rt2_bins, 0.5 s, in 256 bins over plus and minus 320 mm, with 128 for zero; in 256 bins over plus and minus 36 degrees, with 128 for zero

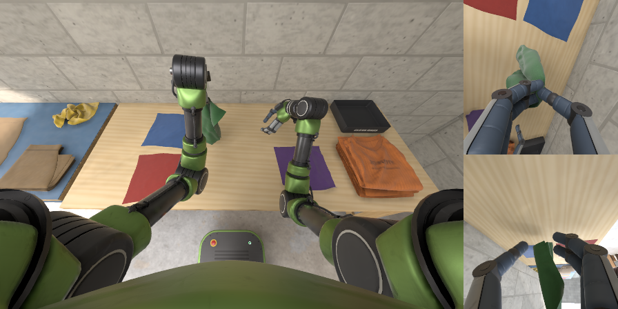R 600 -162 232, 14 51 -85, -99 15 -7, 39, tips 0 -29 146, 12 27 147, -12 27 147. L 620 107 368, 34 0 -94, 93 14 34, 0, tips 0 3 141, 12 -4 144, -12 -6 144. Base. Head 0 58. Camera 103 -6 771, 53 0 -85, 0 -100 0

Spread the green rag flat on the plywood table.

0 128 129 128 128 128 128 176 128 128 128 128 128 128 128 128 128 128 129 128 128 128 128 255 128 128 128 128 128 128 128 128 128 128 128 128 128 128
